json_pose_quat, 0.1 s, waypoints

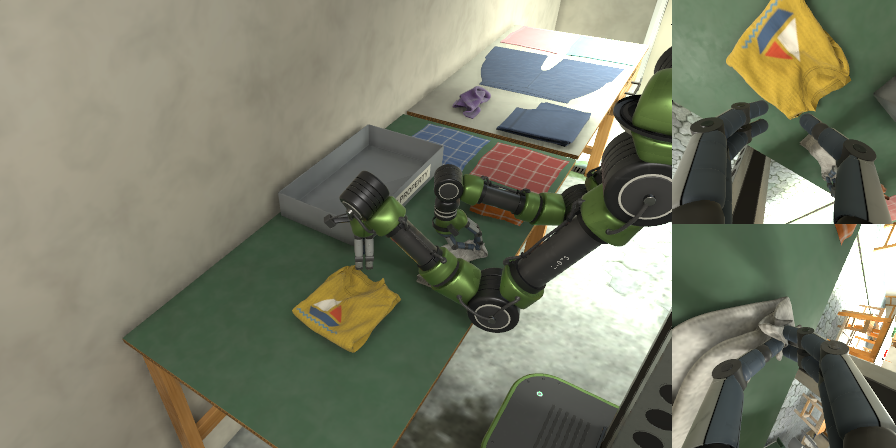R 429 -60 36, -50 -42 -76, -58 -49 65, 0, tips 0 -9 146, 12 6 148, -12 5 147. L 560 296 193, 0 0 -100, 60 -80 0, 34, tips 0 26 146, 12 -25 147, -12 -25 147. Base. Camera 55 1034 1004, 48 -61 -62, -81 -59 -4
{"right": {"position": [0.429, -0.060, 0.036], "rotation": [0.316, 0.850, -0.396, -0.146], "gripper": 0.000, "thumb": [0.000, -0.009, 0.146], "index": [0.012, 0.006, 0.148], "middle": [-0.012, 0.005, 0.147]}, "left": {"position": [0.560, 0.296, 0.193], "rotation": [0.000, 0.948, 0.317, 0.002], "gripper": 0.034, "thumb": [0.000, 0.026, 0.146], "index": [0.012, -0.025, 0.147], "middle": [-0.012, -0.025, 0.147]}, "base": [0.000, 0.000, 0.000]}

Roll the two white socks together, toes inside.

{"right": {"position": [0.433, -0.056, 0.034], "rotation": [0.296, 0.857, -0.398, -0.140], "thumb": [0.000, 0.004, 0.140], "index": [0.012, -0.007, 0.142], "middle": [-0.012, -0.006, 0.142]}, "left": {"position": [0.560, 0.296, 0.192], "gripper": 0.035}}
